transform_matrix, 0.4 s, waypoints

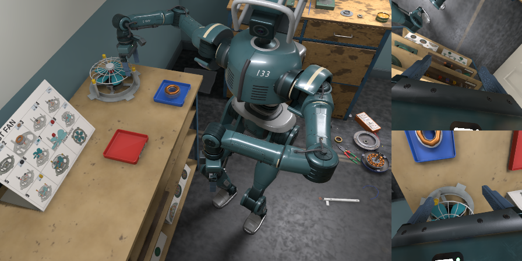R 230 -542 180, 5 13 -99, 86 50 11, 110. L 425 94 146, -1 0 -100, 78 63 -1, 110. Base. Camera 910 463 1065, -49 -45 -75, -66 75 -2
right matrix: -0.513 0.857 0.049 0.230 0.854 0.504 0.128 -0.542 0.085 0.108 -0.990 0.180; gripper: 0.110
left matrix: -0.629 0.777 -0.007 0.425 0.777 0.629 -0.001 0.094 0.004 -0.006 -1.000 0.146; gripper: 0.110
base: 0.000 0.000 0.000

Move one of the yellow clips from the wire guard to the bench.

right matrix: -0.441 0.897 -0.001 0.182 0.897 0.441 -0.004 -0.602 -0.003 -0.003 -1.000 0.183
left matrix: -0.629 0.777 -0.007 0.425 0.777 0.629 0.000 0.094 0.004 -0.005 -1.000 0.146
